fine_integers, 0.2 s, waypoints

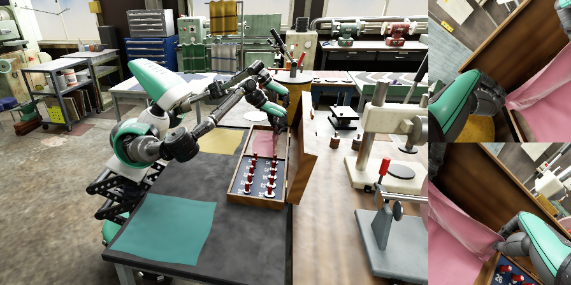R 709 -115 125, 12 -1 -99, 99 2 12, 0, tips 14 40 126, 24 49 125, 7 53 127, -10 43 56, -22 42 51. L 730 82 138, 12 0 -99, -97 22 -12, 0, tips 14 -46 122, 24 -53 126, 5 -52 125, -10 -43 56, -22 -42 51. Base. Camera 633 -1125 606, -16 87 -47, 99 16 -3
70916,-11460,12482,21258,21768,1199,0,1436,3985,12575,2383,4923,12540,747,5265,12709,-998,4325,5555,-2176,4160,5056,73011,8155,13801,-19016,23768,-1245,0,1446,-4598,12233,2445,-5326,12610,498,-5156,12533,-1018,-4340,5565,-2188,-4186,5059,0,0,0

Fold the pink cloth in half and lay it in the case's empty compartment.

71544,-11501,11813,21296,21811,1117,0,1658,6270,11700,2069,3946,12148,538,4058,12112,-1031,4269,5565,-2127,4124,5116,73629,8103,13079,-19047,23855,-1171,0,1646,-5747,11736,2111,-4213,12174,508,-4435,12144,-1022,-4295,5571,-2138,-4156,5083,-1,-4,3
